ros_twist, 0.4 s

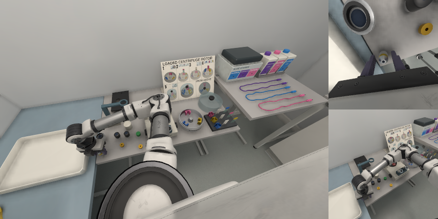R 560 252 806, 0 1 -100, -24 -97 -1, 44. Base. Head -17 50. Camera 243 -23 1450, 61 -19 -77, -30 -95 0

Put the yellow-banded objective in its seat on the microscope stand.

twist: {linear: {x: 0.000, y: 0.000, z: 0.000}, angular: {x: 0.00, y: 0.00, z: 0.00}}
gripper: {position: 0.000}
cmd_vel: {linear: {x: 0.000, y: 0.000}, angular: {z: 0.000}}
head: {pan: 0.00, tilt: 0.00}
